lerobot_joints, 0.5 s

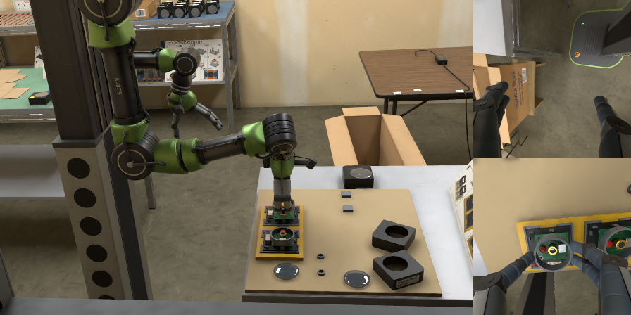R joints 0 -6 110 41 -101 99, 422 -149 1000, 0 0 -100, 1 -100 0, 51, tips 0 -34 145, 12 34 147, -12 34 147. L joints 0 -57 145 0 -108 0, 136 220 1031, 34 0 -94, -94 0 -34, 126, tips 0 75 145, 12 -74 147, -12 -74 147. Torso joints 811. Base. Camera 489 -1396 1762, -13 88 -45, 99 11 -6
{"right_j1.pos": -0.2, "right_j2.pos": -5.7, "right_j3.pos": 109.9, "right_j4.pos": 40.9, "right_j5.pos": -101.0, "right_j6.pos": 98.8, "right_grip.pos": 41, "right_thumb_x.pos": 0.0, "right_thumb_y.pos": -34.2, "right_thumb_z.pos": 145.0, "right_index_x.pos": 11.5, "right_index_y.pos": 34.2, "right_index_z.pos": 146.7, "right_middle_x.pos": -11.5, "right_middle_y.pos": 34.2, "right_middle_z.pos": 146.7, "left_j1.pos": 0.2, "left_j2.pos": -56.8, "left_j3.pos": 144.5, "left_j4.pos": 0.0, "left_j5.pos": -108.0, "left_j6.pos": -0.4, "left_grip.pos": 100, "left_thumb_x.pos": 0.0, "left_thumb_y.pos": 75.2, "left_thumb_z.pos": 145.4, "left_index_x.pos": 11.5, "left_index_y.pos": -74.1, "left_index_z.pos": 146.5, "left_middle_x.pos": -11.5, "left_middle_y.pos": -74.1, "left_middle_z.pos": 146.5, "t1.pos": 810.9, "forward.pos": 0.0, "left.pos": 0.0, "turn_left.pos": 0.0}

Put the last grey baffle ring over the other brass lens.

{"right_j1.pos": -0.2, "right_j2.pos": -5.8, "right_j3.pos": 107.7, "right_j4.pos": 40.6, "right_j5.pos": -99.2, "right_j6.pos": 97.3, "right_grip.pos": 29, "right_thumb_x.pos": 0.0, "right_thumb_y.pos": -26.1, "right_thumb_z.pos": 143.8, "right_index_x.pos": 11.5, "right_index_y.pos": 26.3, "right_index_z.pos": 145.7, "right_middle_x.pos": -11.5, "right_middle_y.pos": 26.3, "right_middle_z.pos": 145.6, "left_j1.pos": 0.2, "left_j2.pos": -56.8, "left_j3.pos": 144.5, "left_j4.pos": 0.0, "left_j5.pos": -108.0, "left_j6.pos": -0.4, "left_grip.pos": 100, "left_thumb_x.pos": 0.0, "left_thumb_y.pos": 75.2, "left_thumb_z.pos": 145.4, "left_index_x.pos": 11.5, "left_index_y.pos": -74.1, "left_index_z.pos": 146.5, "left_middle_x.pos": -11.5, "left_middle_y.pos": -74.1, "left_middle_z.pos": 146.5, "t1.pos": 810.9, "forward.pos": 0.1, "left.pos": 0.1, "turn_left.pos": 0.0}
